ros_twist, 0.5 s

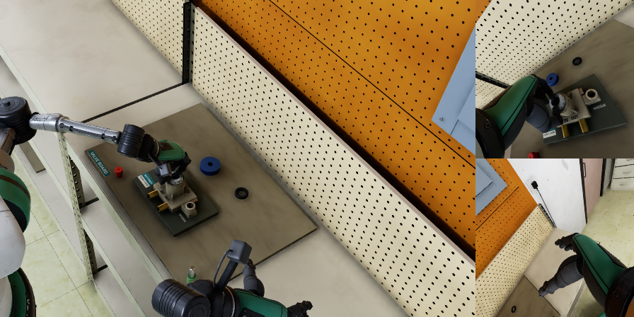R 546 -152 435, 44 70 -56, 70 -66 -28, 96, tips 15 -12 123, 21 106 124, 4 106 125, -13 107 122, -28 104 102. L 449 377 100, 3 -1 -100, -86 -52 -2, 7, tips 17 -30 106, 18 -60 107, 7 -44 74, -10 -40 66, -22 -39 60. Base. Camera 321 -584 1261, 20 64 -74, 98 -20 8

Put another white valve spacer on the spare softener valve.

right_twist: {linear: {x: 0.000, y: 0.000, z: 0.000}, angular: {x: 0.00, y: 0.00, z: 0.00}}
right_gripper: {position: 0.096}
right_thumb: {thumb_x: 0.000, thumb_y: 0.000, thumb_z: 0.000}
right_index: {index_x: 0.000, index_y: 0.000, index_z: 0.000}
right_middle: {middle_x: 0.000, middle_y: 0.000, middle_z: 0.000}
right_ring: {ring_x: 0.000, ring_y: 0.000, ring_z: 0.000}
right_little: {little_x: 0.000, little_y: 0.000, little_z: 0.000}
left_twist: {linear: {x: 0.001, y: -0.004, z: 0.036}, angular: {x: 0.00, y: 0.03, z: -0.01}}
left_gripper: {position: 0.043}
left_thumb: {thumb_x: -0.001, thumb_y: 0.026, thumb_z: -0.005}
left_index: {index_x: -0.002, index_y: -0.039, index_z: -0.011}
left_middle: {middle_x: 0.000, middle_y: 0.000, middle_z: 0.000}
left_ring: {ring_x: 0.000, ring_y: 0.000, ring_z: 0.000}
left_little: {little_x: 0.000, little_y: 0.000, little_z: 0.000}
cmd_vel: {linear: {x: 0.000, y: 0.000}, angular: {z: 0.000}}
